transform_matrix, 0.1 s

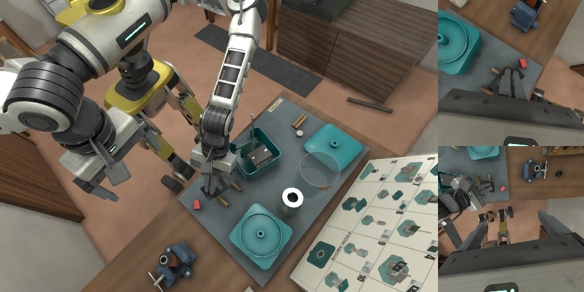R 374 -279 325, 0 0 -100, 0 -100 0, 110. L 441 -190 94, 9 -52 -85, -98 -18 0, 4. Base. Camera 648 -292 707, -37 32 -87, 81 57 -14
right matrix: 1.000 -0.001 0.000 0.374 -0.001 -1.000 0.001 -0.279 0.000 -0.001 -1.000 0.325; gripper: 0.110
left matrix: 0.149 -0.985 0.093 0.441 -0.838 -0.175 -0.517 -0.190 0.525 -0.001 -0.851 0.094; gripper: 0.004
base: 0.000 0.000 0.000

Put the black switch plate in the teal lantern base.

right matrix: 1.000 -0.001 0.000 0.374 -0.001 -1.000 0.000 -0.279 0.000 0.000 -1.000 0.325
left matrix: -0.062 -0.995 0.078 0.411 -0.691 -0.013 -0.722 -0.194 0.720 -0.099 -0.687 0.121; gripper: 0.000
